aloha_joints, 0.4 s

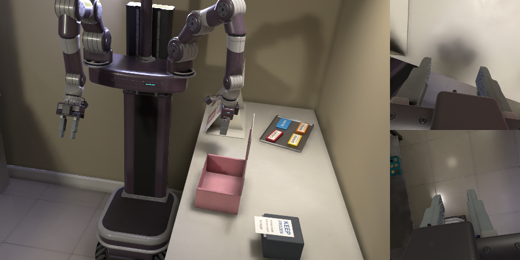R joints 2 31 34 124 -1 -39 0, 403 -200 904, 49 -1 -87, -3 -100 0, 35. L joints 52 35 14 127 -22 15 64, 198 401 921, -18 -7 -98, 98 7 -18, 67. Torso joints 775. Base. Camera 1683 392 1667, -88 -7 -46, -11 99 8
[0.913, 0.606, 0.237, 2.223, -0.388, 0.259, 1.119, 0.71, 0.040, 0.538, 0.589, 2.171, -0.010, -0.673, -0.004, 0.37, 0.775, 0.000, 0.000, 0.000]

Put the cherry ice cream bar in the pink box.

[1.173, 0.671, 0.224, 2.036, -0.421, 0.353, 1.284, 0.71, 0.039, 0.539, 0.589, 2.170, -0.008, -0.672, -0.005, 0.37, 0.775, 0.000, 0.000, 0.000]
